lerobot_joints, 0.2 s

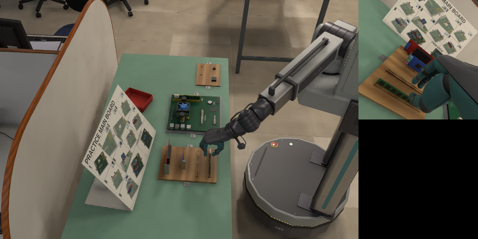R joints -69 79 93 -40 -54 67, 376 588 76, 11 6 -99, 94 32 13, 17, tips 15 31 122, 24 63 123, 6 64 123, -9 31 78, -19 32 70. Torso joints 688. Base. Camera 73 1499 1228, 31 -63 -71, -90 -43 0
{"j1.pos": -68.6, "j2.pos": 79.3, "j3.pos": 93.5, "j4.pos": -40.2, "j5.pos": -54.0, "j6.pos": 67.1, "grip.pos": 19, "thumb_x.pos": 14.8, "thumb_y.pos": 31.2, "thumb_z.pos": 122.1, "index_x.pos": 23.8, "index_y.pos": 63.4, "index_z.pos": 122.8, "middle_x.pos": 6.4, "middle_y.pos": 63.6, "middle_z.pos": 122.5, "ring_x.pos": -8.8, "ring_y.pos": 31.4, "ring_z.pos": 78.2, "little_x.pos": -18.6, "little_y.pos": 32.4, "little_z.pos": 70.1, "t1.pos": 688.0, "forward.pos": 0.0, "left.pos": 0.0, "turn_left.pos": 0.0}

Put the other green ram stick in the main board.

{"j1.pos": -68.8, "j2.pos": 78.5, "j3.pos": 99.9, "j4.pos": -38.6, "j5.pos": -53.0, "j6.pos": 64.7, "grip.pos": 19, "thumb_x.pos": 14.7, "thumb_y.pos": 31.3, "thumb_z.pos": 122.1, "index_x.pos": 23.8, "index_y.pos": 63.4, "index_z.pos": 122.8, "middle_x.pos": 6.4, "middle_y.pos": 63.5, "middle_z.pos": 122.6, "ring_x.pos": -9.2, "ring_y.pos": 31.5, "ring_z.pos": 77.7, "little_x.pos": -18.2, "little_y.pos": 32.7, "little_z.pos": 70.5, "t1.pos": 688.0, "forward.pos": 0.0, "left.pos": 0.2, "turn_left.pos": 0.0}
